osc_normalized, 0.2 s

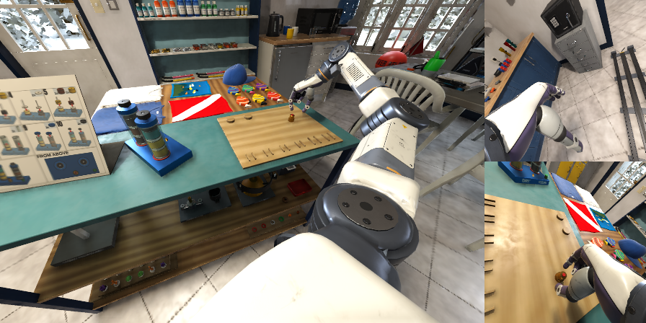R 410 -703 81, -4 8 -100, 91 40 0, 21, tips 15 21 124, 15 72 125, 7 43 74, -10 40 66, -22 39 59. L 100 731 167, 0 0 -100, 12 -99 0, 96, tips 15 12 123, 21 -106 124, 4 -106 125, -13 -107 122, -28 -104 102. Base. Head -45 44. Camera 108 -58 405, 51 -51 -69, -71 -71 0

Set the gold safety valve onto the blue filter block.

[0.089, -0.030, -0.097, 0.000, 0.000, 0.000, 0.56, 0.000, 0.000, 0.000, 0.000, 0.000, 0.000, 0.000, 0.000, 0.000, 0.000, 0.000, 0.000, 0.000, 0.000, 0.000, 0.000, 0.000, 0.000, 0.000, 0.000, 0.000, -1.00, 0.000, 0.000, 0.000, 0.000, 0.000, 0.000, 0.000, 0.000, 0.000, 0.000, 0.000, 0.000, 0.000, 0.000, 0.000, 0.000, 0.000, 0.000, 0.000, 0.000]
